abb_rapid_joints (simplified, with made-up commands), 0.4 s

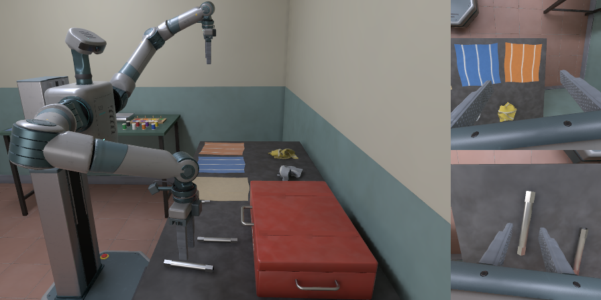R joints 107 70 -123 100 -87 73 -143, 539 -514 67, -1 0 -100, 16 99 0, 50. L joints 157 45 -138 68 -66 115 -166, 518 546 569, -3 21 -98, -14 97 21, 128. Torso joints 659. Base. Camera 685 -1274 625, -4 95 -31, 100 4 -1
T_ROB_R: MoveAbsJ [106.9,70.3,-122.9,100.0,-87.1,72.7,-143.3], v10, fine, tool0;
T_ROB_R: g_MoveTo 50.0;
T_ROB_L: MoveAbsJ [157.0,44.8,-138.0,68.1,-65.9,115.4,-166.0], v10, fine, tool0;
T_ROB_L: g_MoveTo 128.0;
Set_torso [659.0];
Set_base [0.0,0.0,0.0];

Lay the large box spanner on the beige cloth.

T_ROB_R: MoveAbsJ [101.1,68.9,-123.4,98.4,-89.3,66.8,-142.8], v150, fine, tool0;
Set_base [0.0,0.1,0.0];
